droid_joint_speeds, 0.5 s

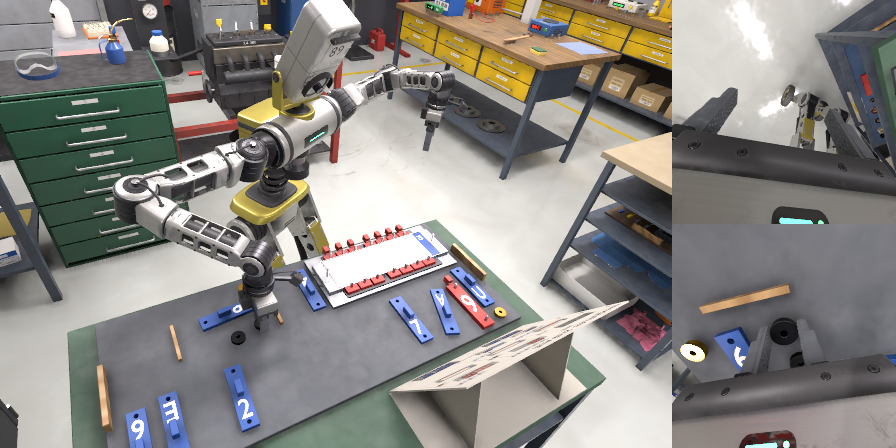R joints 70 104 -83 121 -92 77 -43, 275 -451 33, 0 0 -100, 87 -50 0, 33. L joints 143 88 -123 117 101 -108 44, 319 398 184, 0 0 -100, 24 -97 0, 110. Torso joints 385. Base. Camera 716 -914 860, -38 68 -63, 84 54 7

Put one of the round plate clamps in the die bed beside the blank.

[0.15, -0.37, 0.46, 0.16, 0.20, 0.56, 0.53, 0.79, 0.00, 0.00, 0.00, 0.00, 0.00, 0.00, 0.00, 0.00, 0.000, 0.000, 0.000, 0.000]
